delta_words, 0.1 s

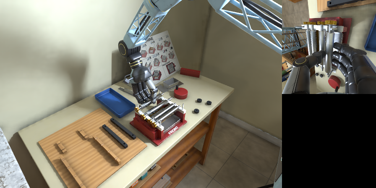R 29 584 756, 33 87 -37, -59 50 64, 19, tips 0 -22 175, 30 21 178, 0 20 178, -30 21 177. Base. Camera 697, -2 59 81, 100 3 0

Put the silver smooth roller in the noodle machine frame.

R right 1 down 7 close 15t500519492i500489496m500488496r500490497 B500500500
